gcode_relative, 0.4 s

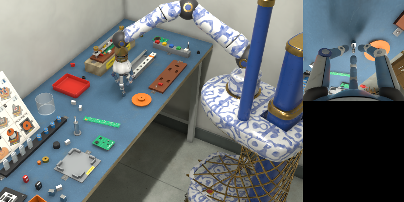R 500 352 67, 0 0 -100, -97 -25 0, 27, tips 0 -22 146, 19 11 147, -19 11 147. Base. Camera -748 1297 1275, 57 -51 -64, -67 -74 0

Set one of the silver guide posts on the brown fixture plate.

G91 G1 X0.3 Y-0.1 Z-33.6 A0.0 B0.0 C0.0 S27.5
